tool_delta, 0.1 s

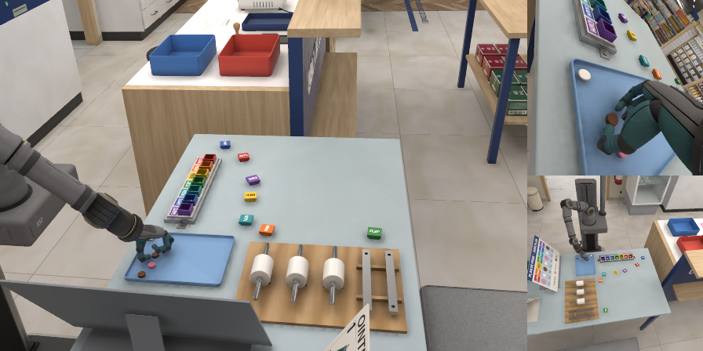R -301 838 1037, 0 100 0, 83 0 56, 15, tips 14 20 90, 14 59 91, 6 36 62. Base. Camera 1682, -3 51 86, 100 5 0

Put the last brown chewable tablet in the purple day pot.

R500500501500500500499t500502500i500498500m500500500 B500500500
